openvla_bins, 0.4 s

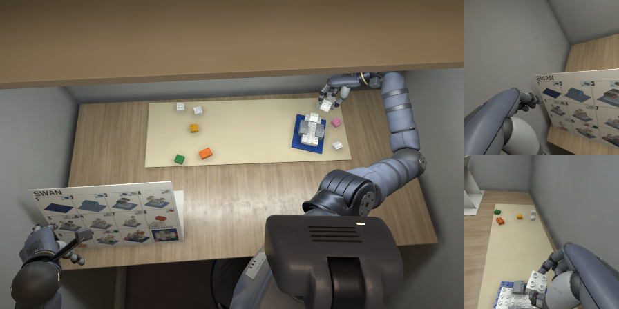R 345 -184 1041, -24 69 69, -87 -47 16, 14, tips 16 27 124, 16 67 125, 7 44 63, -10 43 56, -22 42 51. L -415 225 718, -2 37 93, 74 63 -24, 96, tips 15 12 123, 21 -106 124, 4 -106 125, -13 -107 122, -28 -104 102. Camera 1098, 2 -37 -93

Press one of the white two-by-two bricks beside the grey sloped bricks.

139 157 174 128 110 82 0 128 128 128 128 128 128 128 128 128 128 128 128 128 128 128 128 128 128 128 128 128 255 128 128 128 128 128 128 128 128 128 128 128 128 128 128 128
